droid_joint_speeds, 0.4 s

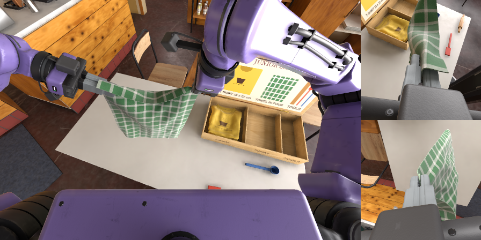R joints 97 32 119 124 -37 -136 -122, 381 -46 493, 35 14 -93, -93 14 -33, 3. L joints 118 89 80 124 -9 -82 -34, 382 192 484, 0 -85 -53, -100 0 0, 6. Torso joints 841. Base. Head 0 60. Camera 117 0 779, 50 0 -87, 0 -100 0

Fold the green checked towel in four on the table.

[0.00, 0.00, 0.00, 0.00, 0.00, 0.00, 0.00, 0.95, 0.00, 0.00, 0.00, 0.00, 0.00, 0.00, 0.00, 1.00, 0.000, 0.000, 0.000, 0.000, 0.00, 0.00]
